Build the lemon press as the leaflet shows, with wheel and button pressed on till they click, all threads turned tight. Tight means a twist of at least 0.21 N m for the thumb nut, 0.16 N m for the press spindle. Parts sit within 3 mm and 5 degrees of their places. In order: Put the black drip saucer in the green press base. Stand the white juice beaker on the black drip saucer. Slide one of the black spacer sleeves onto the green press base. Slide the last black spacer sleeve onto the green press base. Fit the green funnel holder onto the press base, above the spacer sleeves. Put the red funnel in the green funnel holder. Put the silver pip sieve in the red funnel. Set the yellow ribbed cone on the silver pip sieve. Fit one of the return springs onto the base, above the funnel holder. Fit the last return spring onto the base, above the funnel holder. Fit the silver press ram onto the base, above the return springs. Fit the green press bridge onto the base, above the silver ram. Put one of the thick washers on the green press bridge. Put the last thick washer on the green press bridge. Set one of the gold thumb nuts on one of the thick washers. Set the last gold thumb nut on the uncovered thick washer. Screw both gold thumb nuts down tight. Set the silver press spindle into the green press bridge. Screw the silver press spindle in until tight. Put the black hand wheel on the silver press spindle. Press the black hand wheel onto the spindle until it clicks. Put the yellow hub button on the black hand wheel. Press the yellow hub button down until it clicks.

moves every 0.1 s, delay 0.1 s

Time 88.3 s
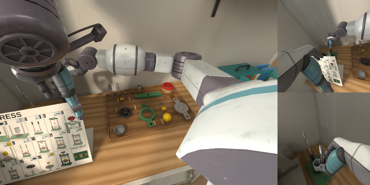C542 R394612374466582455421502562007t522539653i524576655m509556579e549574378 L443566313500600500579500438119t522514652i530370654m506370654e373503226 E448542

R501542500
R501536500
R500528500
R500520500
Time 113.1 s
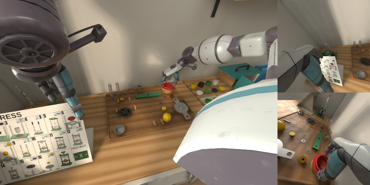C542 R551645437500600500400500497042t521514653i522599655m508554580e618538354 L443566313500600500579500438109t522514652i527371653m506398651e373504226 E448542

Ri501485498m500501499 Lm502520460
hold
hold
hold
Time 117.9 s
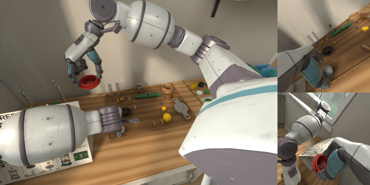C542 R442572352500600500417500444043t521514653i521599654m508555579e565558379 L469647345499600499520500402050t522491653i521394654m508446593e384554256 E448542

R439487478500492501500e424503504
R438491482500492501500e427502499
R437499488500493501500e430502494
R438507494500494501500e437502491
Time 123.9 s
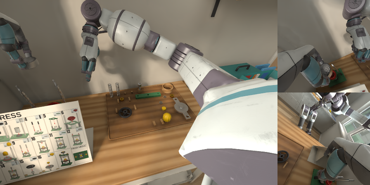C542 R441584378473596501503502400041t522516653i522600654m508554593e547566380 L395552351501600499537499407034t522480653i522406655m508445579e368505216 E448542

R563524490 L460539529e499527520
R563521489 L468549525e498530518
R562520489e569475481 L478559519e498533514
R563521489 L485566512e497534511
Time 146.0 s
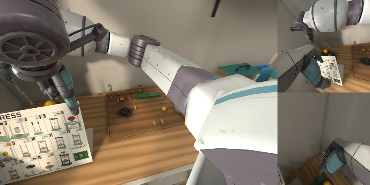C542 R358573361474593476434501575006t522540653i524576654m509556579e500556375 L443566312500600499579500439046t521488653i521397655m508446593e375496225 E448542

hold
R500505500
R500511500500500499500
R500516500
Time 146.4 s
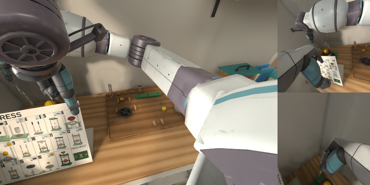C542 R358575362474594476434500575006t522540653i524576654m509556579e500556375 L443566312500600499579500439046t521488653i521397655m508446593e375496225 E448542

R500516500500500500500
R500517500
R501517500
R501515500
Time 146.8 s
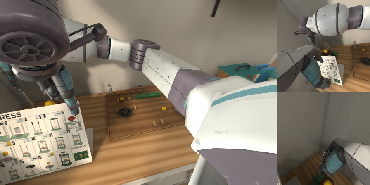C542 R358582362474594476434501575006t522540653i524576654m509556579e501560374 L443566312500600499579500439046t521488653i521397655m508446593e375496225 E448542

R500511500
R500507500
R500503500
hold
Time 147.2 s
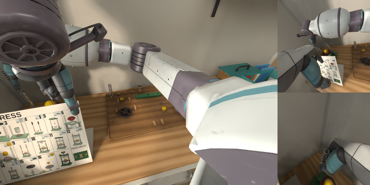C542 R358587362474594476434501575006t522540653i524576654m509556579e502562374 L443566312500600499579500439046t521488653i521397655m508446593e375496225 E448542

hold
R500507500e502500501
R500516499e503505500
R500525500e504511499
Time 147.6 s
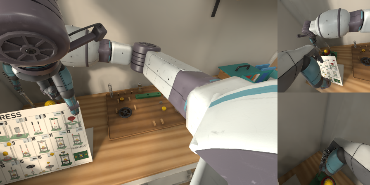C542 R358588362474594476434501575006t522540653i524576654m509556579e502562374 L443565312500600499579500439046t521488653i521397655m508446593e375496225 E448542

R500529500e505512499
R501535500
R500538500
R500539500
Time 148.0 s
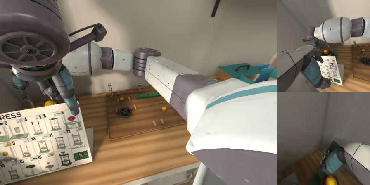C542 R358602362474594476434501575006t522540653i524576654m509556579e503568374 L443566312500600499579500439046t521488653i521397655m508446593e375496225 E448542

R500537500
R501531500e503512498
R501524500e503508498
R500517500e502506498
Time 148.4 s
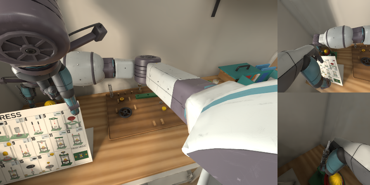C542 R358617362474594477434501575006t522540653i524576654m509556579e505575372 L443565312500600499579500439046t521488653i521397655m508446593e375496225 E448542

R500511500t502512497i502488496
R500506500t501504499i501496499
Rt500499500i500501500
hold
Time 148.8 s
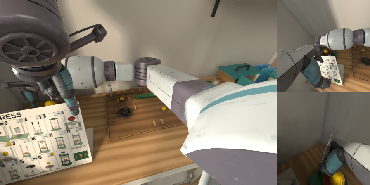C542 R358621362474594477434501575007t522539653i524576655m509556579e505577372 L443566313500600499579500439046t521488653i521397655m508446593e375496225 E448542

Ri500501500
Rt500499500
Rt500497500i499503500
Rt500492500i499508500m500499503
Rt500492500i499508500m500498505
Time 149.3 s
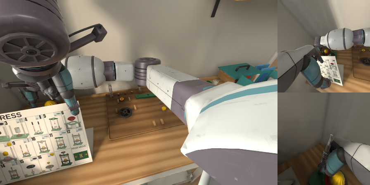C542 R358621362474594476434501575012t522536653i523580655m509556579e505577372 L443566313500600499579500439046t521488653i521397655m508446593e375496225 E448542

Rt499495500m500499509
Rm500499509
Rm500500507
Rm500500503
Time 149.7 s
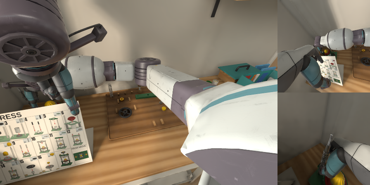C542 R358621362474594476434501575020t521529653i523587655m509554589e505577372 L443566313500600499579500439046t521488653i521397655m508446593e375496225 E448542

Rm500501502
Rm500501502
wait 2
R504494503
R508487507
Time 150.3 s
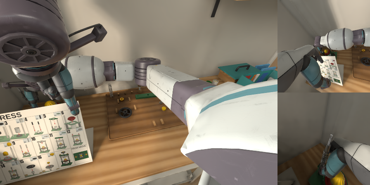C542 R358621362474594476434501575021t521529653i523587655m509555593e505577372 L443566313500600499579500439046t521488653i521397655m508446593e375496225 E448542

R513479512
R516474517
R518470526
R520471535e521482510
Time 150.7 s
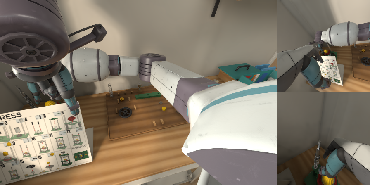C542 R364611368474594477434500575021t521529653i523587655m509555593e510574374 L443566313500600499579500439046t521488653i521397655m508446593e375496225 E448542

R524474543499501500500e526482510
R530477546499503501500t500499500i499502500e531486509
R539483542498507502500e540491508
R548490535498510503500e548496506
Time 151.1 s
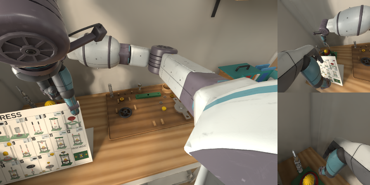C542 R376601386472593477436500577022t521529653i522588655m509555593e521567378 L443566312500600499579500439046t521488653i521397655m508446593e375496225 E448542

R555495526498512504500e557497504
R560499519497514504500e561496501
R562505514497516505500e563497497
R561508512497516505500e563495494
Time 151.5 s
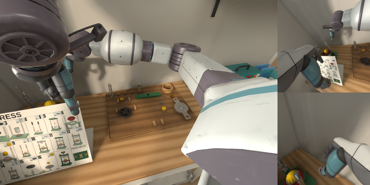C542 R400599397462590480453500588023t521528653i522588655m509555593e545565380 L443566312500600499579500439046t521488653i521397655m508446593e375496225 E448542

R560513512498516505500e560494491
R559516515498516505500e557492488
R557519518498516505500e552488487
R553522521499515505500
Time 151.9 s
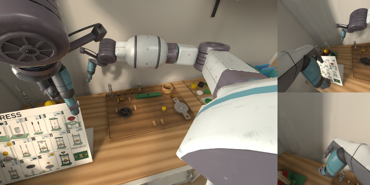C542 R423603403452587487473499596023t521528653i522588655m509555593e572562376 L443566312500600499579500439046t521488653i521397655m508446593e375496225 E448542

R546525524499512504500
R538525525499510503500
R528526522500508502500
R518524517500505501500
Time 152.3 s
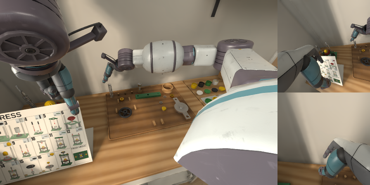C542 R444614415444582497494500600023t521528653i522588655m509555593e589558371 L443565312500600499579500439046t521488653i521397655m508446593e375496225 E448542

R508521510500503501500
R503516505
R501510501
hold
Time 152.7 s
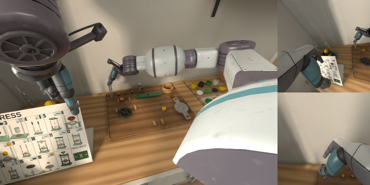C542 R448622419442582499497499600023t521528653i522588655m509555593e592558370 L443565312500600499579500439046t521488653i521397655m508446593e375496225 E448542

hold
hold
hold
R499508500
R500517500
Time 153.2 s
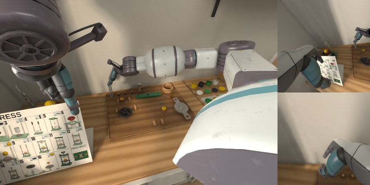C542 R448623419442582499497499600023t521528653i522588655m509555593e591559370 L443565312500600499579500439046t521488653i521397655m508446593e375496225 E448542

R500524500
R500527500
R500530500500500499500
R500530500e494509501
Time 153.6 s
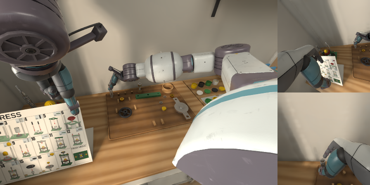C542 R448634418443582499497499600023t521528653i522588655m509555593e590562370 L443565312500600499579500439046t521488653i521397655m508446593e375496225 E448542

R500526500e494507501
R500521499t500501500i500498500e497507500
R501516500t500505500i500495500e497506500
R501511500t500508500i501491500
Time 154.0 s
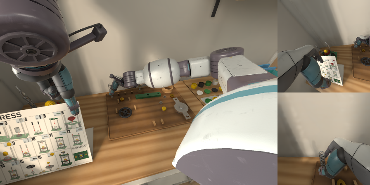C542 R448644418443582499497499600022t521529653i522587655m509555593e587566370 L443566312500600499579500439046t521488653i521397655m508446593e375496225 E448542

R500505500t500510500i501490500
Rt500510500i501495500
Rt500502500i501495500
Ri500497499
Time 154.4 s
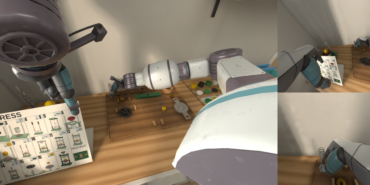C542 R448647418443582499497499600008t521539653i523578655m509555593e587567370 L443566312500600499579500439046t521488653i521397655m508446593e375496225 E448542

Rt501507497i501490497m500500497
Rt502515495i502485495m500499496
Rt502518495i502484495m500499496
Ri503484495m500500496
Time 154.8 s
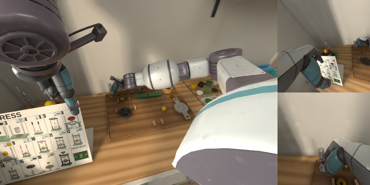C542 R448647419443582499497499600005t521539652i524575654m509554590e587567370 L443566312500600499579500439046t521488653i521397655m508446593e375496225 E448542

Rm500500496
Rm500500496
Rm500500496
hold
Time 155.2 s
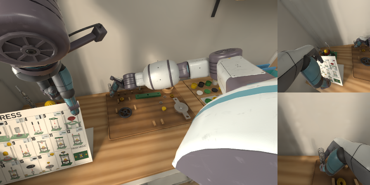C542 R448647418443582499497499600005t521539652i525575654m509554585e587567370 L443566312500600499579500439046t521488653i521397655m508446593e375496225 E448542

R500499500t503516495m500500496
R500492500
R499484500
R498474498500499500500m500501498
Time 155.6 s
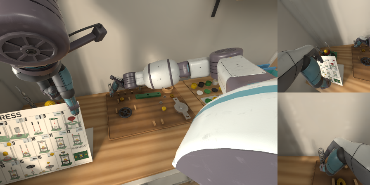C542 R448644418443582499497499600005t521540652i525575654m509554580e587567370 L443566312500600499579500439046t521488653i521397655m508446593e375496225 E448542

R496466495500498500500
R490458487500497500500
R484454479500495500500
R479450473500492500500
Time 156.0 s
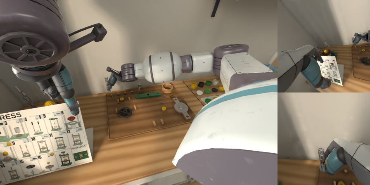C542 R444629414443582497494499600005t521540652i525575654m509555579e589563370 L443566312500600499579500439046t521488653i521397655m508446593e375496225 E448542

R476448471499490500500e492488505
R473449470499489500500
R472449471499489500500
R471450471499489500500
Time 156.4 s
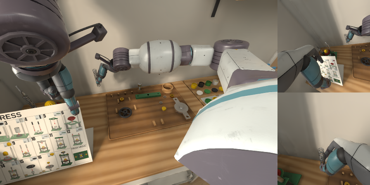C542 R436609403444582490482500598005t521540652i525575654m509555579e586558372 L443566312500600499579500439046t521488653i521397655m508446593e375496225 E448542

R469450472499488500500
R467451472499488500500
R465452474500489500500e465497511
R462454474500490500500e459495512
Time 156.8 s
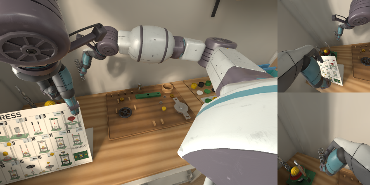C542 R421585388447582479463501593005t521540652i525575654m509555579e576558376 L443566312500600499579500439046t521488653i521397655m508446593e375496225 E448542

R459457475499490500500
R459468478499492500500t504516495
R461478482500494500500
R468494485500495500500
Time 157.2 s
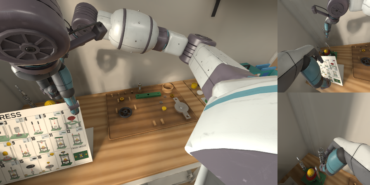C542 R404568378451582471451502587005t522540652i525575654m509555579e557557380 L443565312500600499579500439046t521488653i521397655m508446593e375496225 E448542

R476505488500497501500
R487513493
R496514497e499503499
R500509499
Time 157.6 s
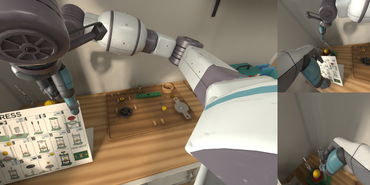C542 R395571373452582469448502585005t522540652i525575654m509555579e545559381 L443565312500600499579500439046t521488653i521397655m508446593e375496225 E448542

R501502500500499500500
hold
R500500500500500500500
hold
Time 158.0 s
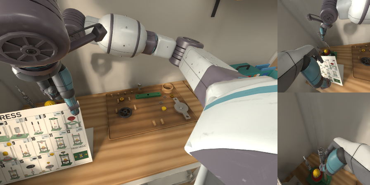C542 R395573373452582469447502585005t522540652i525575654m509555579e546560381 L443566312500600499579500439046t521488653i521397655m508446593e375496225 E448542

R500500500
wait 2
R501501501
R502501501
R502501501500501499500
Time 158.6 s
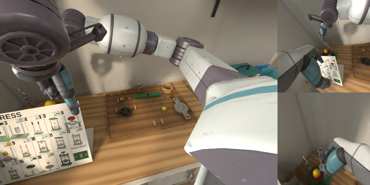C542 R395573373452582469448501585005t522540652i525575654m509555579e546560381 L443566312500600499579500439046t521488653i521397655m508446593e375496225 E448542

R501501501
R500505500500500500500
R500511500
R500515500
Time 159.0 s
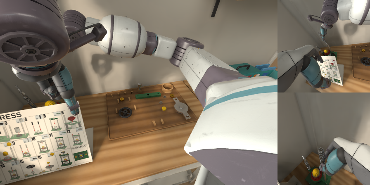C542 R395574373453583470448502585005t522540652i525575654m509555579e546560381 L443565312500600499579500439046t521488653i521397655m508446593e375496225 E448542

R500517500
R500517500
R500517500
R500515500
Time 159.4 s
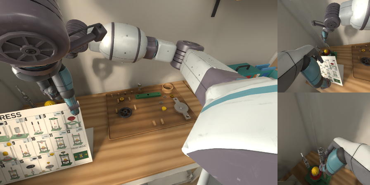C542 R395582373453583469448502585005t522540652i525575654m509555579e547563380 L443566312500600499579500439046t521488653i521397655m508446593e375496225 E448542

R500512500
R500506500
hold
hold
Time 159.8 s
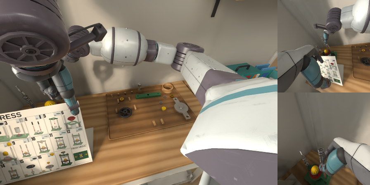C542 R395585374452583470448501585005t522540652i525575654m509555579e548565380 L443565313500600499579500439046t521488653i521397655m508446593e375496225 E448542

hold
R500501500
R500499500
R499496500
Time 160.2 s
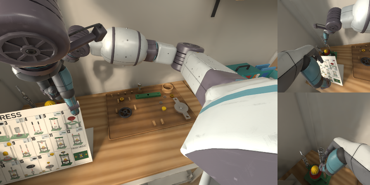C542 R395585373452583470448501585005t522540652i525575655m509555579e548565380 L443566312500600499579500439046t521488653i521397655m508446593e375496225 E448542

R499495500
R500496500
hold
hold
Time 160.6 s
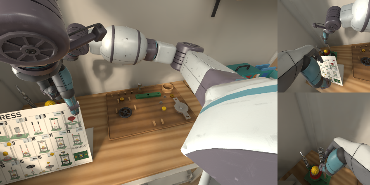C542 R395584373453583469448502585005t522540652i525575655m509555579e548564380 L443565312500600499579500439046t521488653i521397655m508446593e375496225 E448542

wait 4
R500500500
R499501501
R499503501
R500505500e501498500
R500505499
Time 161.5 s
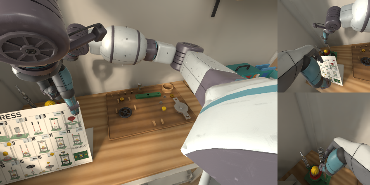C542 R395584374453583470448502585005t522540652i525575655m509555579e547565380 L443565312500600499579500439046t521488653i521397655m508446593e375496225 E448542

R500504500
hold
hold
hold
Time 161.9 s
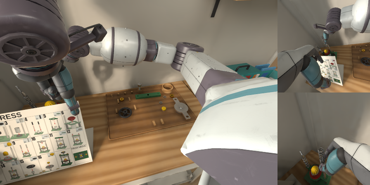C542 R395586374452583470448501585005t522540652i525575654m509555579e548564380 L443566313500600499579500439046t521488653i521397655m508446593e375496225 E448542

R500501500
R500499500
R500494500
R500493499
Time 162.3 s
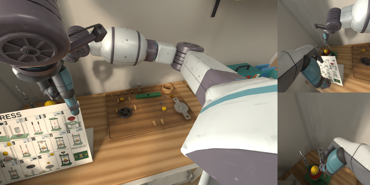C542 R395586374453583470448502585005t522540652i525575655m509555579e548564380 L443566312500600499579500439046t521488653i521397655m508446593e375496225 E448542

hold
hold
R500500501
hold
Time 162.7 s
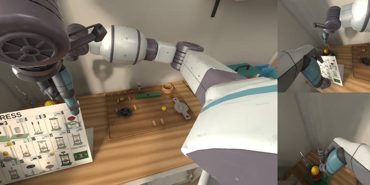C542 R395584374453583470448502585005t522540652i525575655m509555579e547564380 L443566313500600499579500439046t521488653i521397655m508446593e375496225 E448542

hold
Rt504515495i502483494
hold
hold
